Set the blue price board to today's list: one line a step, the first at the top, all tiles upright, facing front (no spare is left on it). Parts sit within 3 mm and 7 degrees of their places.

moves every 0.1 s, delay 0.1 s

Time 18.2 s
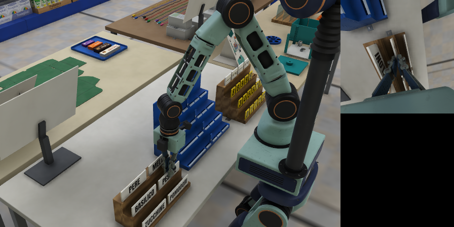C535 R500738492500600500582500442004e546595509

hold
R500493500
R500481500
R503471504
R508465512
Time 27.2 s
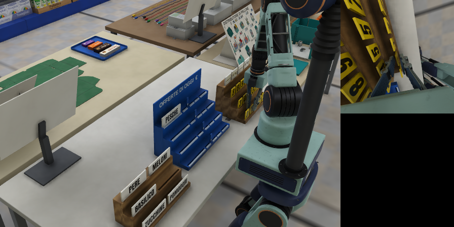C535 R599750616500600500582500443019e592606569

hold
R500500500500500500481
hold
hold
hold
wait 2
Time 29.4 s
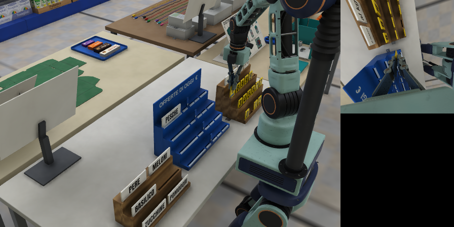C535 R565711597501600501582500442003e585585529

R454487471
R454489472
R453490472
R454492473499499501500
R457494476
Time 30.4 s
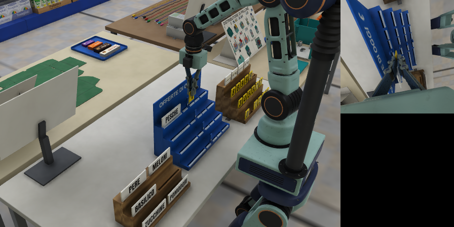C535 R520704572501600500582499443003e575585526

R492519501
R499517501
R501511501
R501505500
R500502500
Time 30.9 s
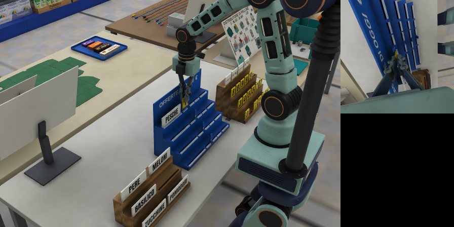C535 R517711572500600500582500443003e571587529

hold
hold
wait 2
R499500501
R498500503
R498501504
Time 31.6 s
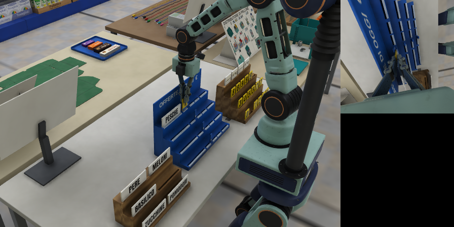C535 R516712573500600500582500443003e571587530

R499502502
R500502501
R500504500
R500505500
R500506500
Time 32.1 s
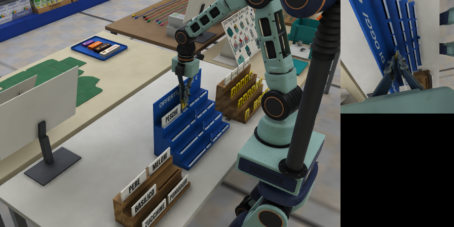C535 R516713573500600500582500443003e570588531

R500506500
R500505500
R500503500
R500502500500500500510
R500501500500500500508
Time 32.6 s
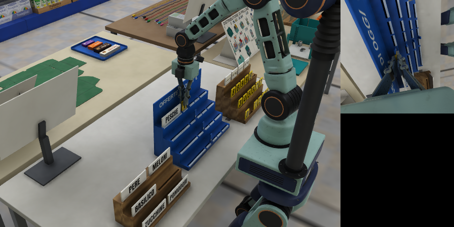C535 R516716574500600500582500443004e569589532

hold
hold
hold
hold
R500487500
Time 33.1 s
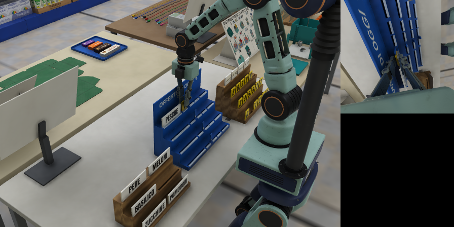C535 R516716574500600500582500443014e569589532

R502476500
R509476503
R517483508
R525490513
R531495516
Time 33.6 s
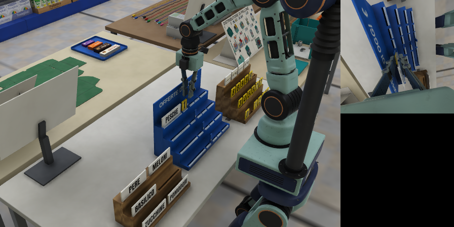C535 R523706577500600500582500443014e576586527

R537498518
R541501520500500499505
R544505522
R546507525
R546509525
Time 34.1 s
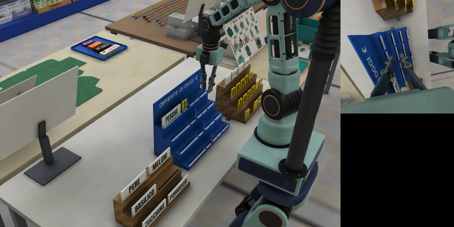C535 R543706587500600500582500443019e581585527

R548511525
R548513526
R545514527
R544516528
R543517528
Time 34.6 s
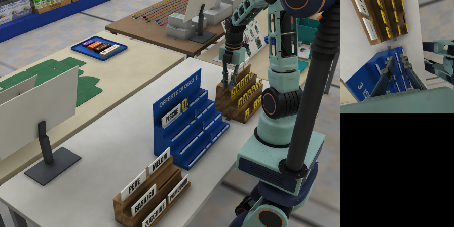C535 R568713601500600499582500443019e584586534

R538519527
R534521528
R528522527
R523523525
R516525522
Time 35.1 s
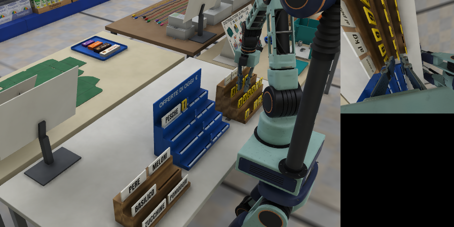C535 R588726617500600499582499443019e588595554

R510525518
R505525510
R501522504
R500516500
R500508499
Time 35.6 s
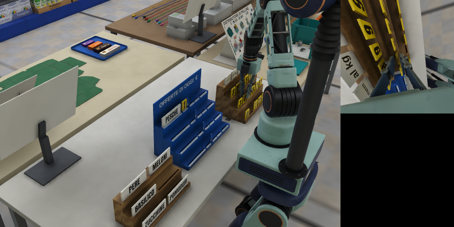C535 R590737622500600499582499443019e589601563

R500503500
hold
hold
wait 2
R500500500500500500481
hold
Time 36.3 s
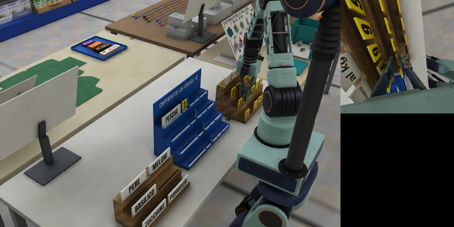C535 R590739622500600500582500443018e589602564

hold
hold
hold
hold
R500493500
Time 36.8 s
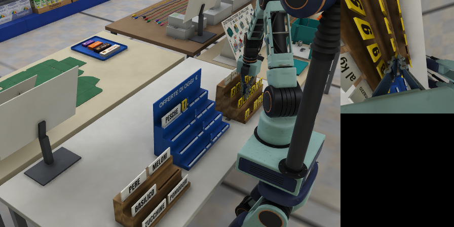C535 R590739622500600500582500443004e589602564

R500481499
R499470500
R497464502
R492463501
R485463495
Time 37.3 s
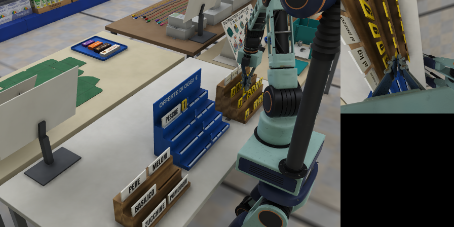C535 R589725622500600500582500443003e589597558

R477466487
R469469481
R463473478
R458477475
R455482474
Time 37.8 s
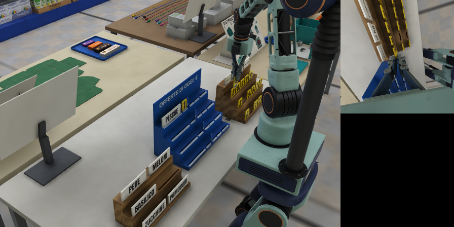C535 R571707612501600501582500443003e585588540

R454486473
R453490473499500501500
R452492473
R453496473
R455498474
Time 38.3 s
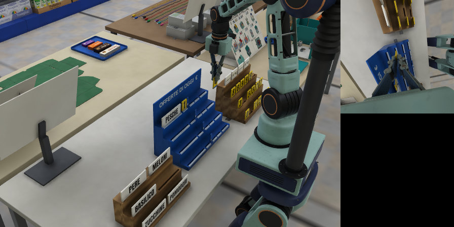C535 R546701598501600500582500443003e581586531

R457501475
R460503477
R466507480
R472510484
R481515490
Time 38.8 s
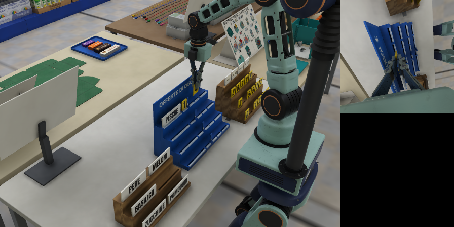C535 R527703587501600500582499443003e577586530

R492519496
R499518499
R501511500
R500504500
R500501500
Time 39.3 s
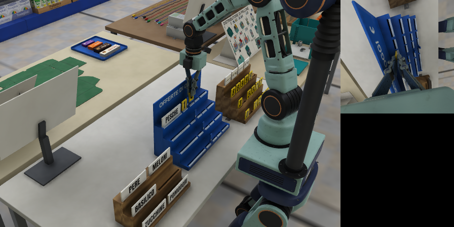C535 R524711585500600500582500443003e573588534

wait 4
R500501500
R499503500
R499505500
R499505500
R500505500
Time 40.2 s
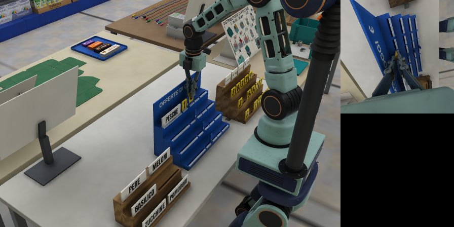C535 R523713585500600500582500443003e572589535

R500506500
R500506500
R500505500
R500504500
R500502500500500500510
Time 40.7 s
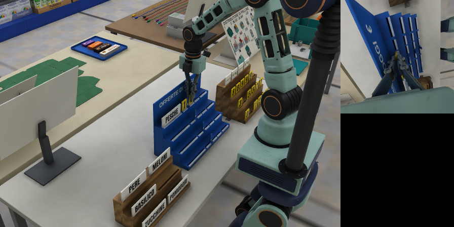C535 R523715585500600500582500443003e571589536

R500501500501500500508
hold
hold
hold
hold
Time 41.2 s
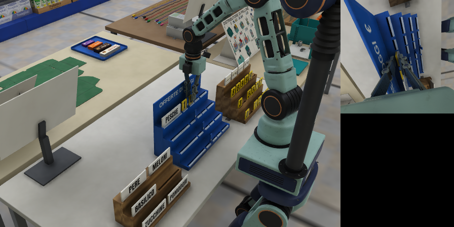C535 R523716585500600501582500443014e571589536

R500487500
R502475501
R509474505
R518481510
R527486517
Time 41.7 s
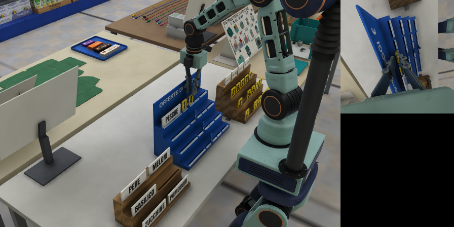C535 R526707586500600501582501443014e576587532

R533489521
R538493524
R542497526499500500505
R545500529
R545502530
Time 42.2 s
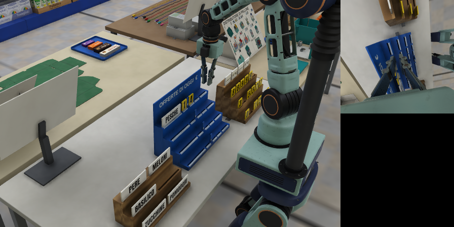C535 R546703599500600500582500443019e582586533

R545504531
R544506532501500499500
R544509533
R541511533
R539514534e503513527
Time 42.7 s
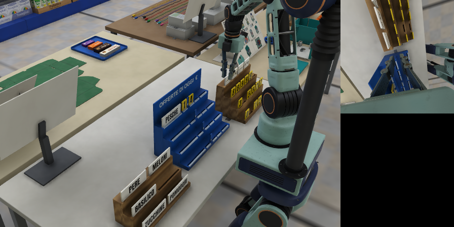C535 R568706614500600500582500443019e585589541

R535516534
R530518532
R525520530
R518523527
R511524522
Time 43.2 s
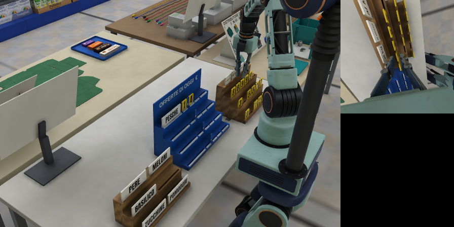C535 R586715632500600499582500443019e588597558

R505524513
R502522504
R500516500
R499509499
R499503500
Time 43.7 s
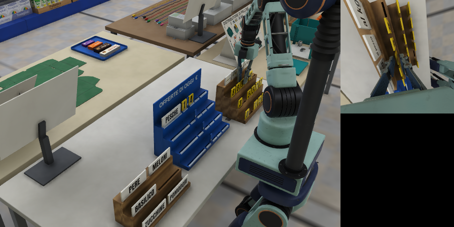C535 R589727638500600500582500443019e588604567

hold
hold
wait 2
R500500500500500500481
hold
hold
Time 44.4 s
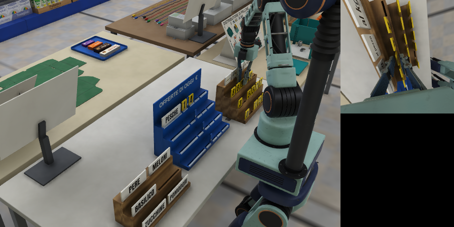C535 R589727638500600500582500443012e588605567

hold
hold
hold
R500493500
R500481500
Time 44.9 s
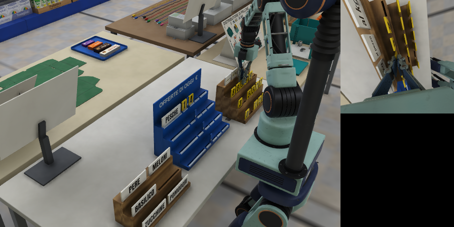C535 R589727638500600500582500443003e588604566

R499470501
R498465503
R493465502
R487468495
R481471487
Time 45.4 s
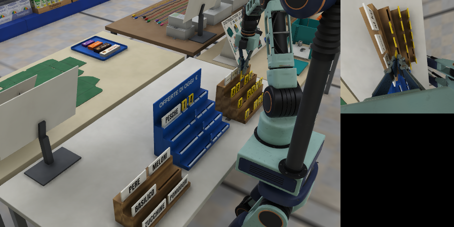C535 R587712638500600500582500443003e588600561

R476475479
R470479474
R465483469
R462488467
R459493466
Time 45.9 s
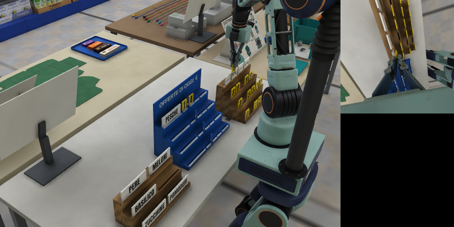C535 R573699627500600501582500443003e585592547

R457497466
R456500467
R457503468
R456505468
R459508470
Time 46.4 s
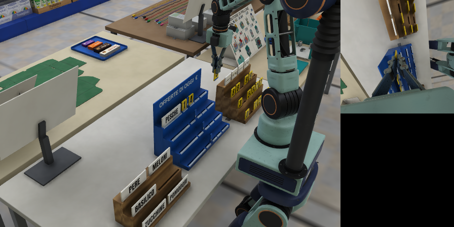C535 R550698608501600501582500443003e581587536

R462511472
R468513475
R475515480
R483518487
R492520495
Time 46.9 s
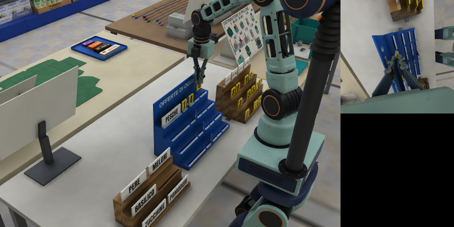C535 R530705593501600501582500443003e575588535

R498518499
R501511500
R501505501
hold
hold
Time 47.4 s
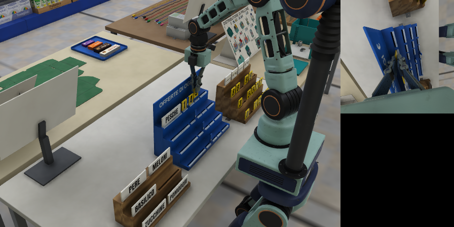C535 R529712593500600500582500443003e573589537

hold
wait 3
R500501499
R499503499
R499505499
R500506500
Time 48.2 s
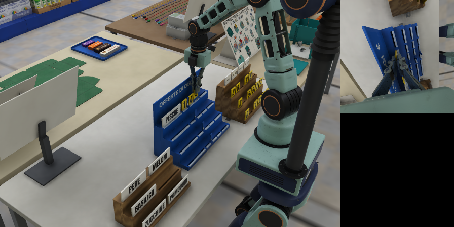C535 R529713593500600500582500443003e573590537

R501506500
R500506500500501500500
R500505500
R500503500
R500502500500500500510
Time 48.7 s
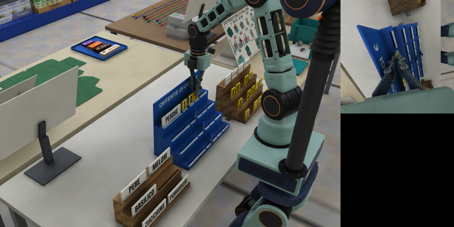C535 R529716593500600500582500442003e572590539

R500501500500500500508
hold
hold
hold
hold
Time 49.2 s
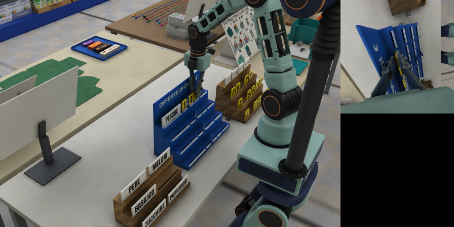C535 R529716593500600500582500442014e572590539

R500487500
R502475501
R510474508
R519480517
R528486525
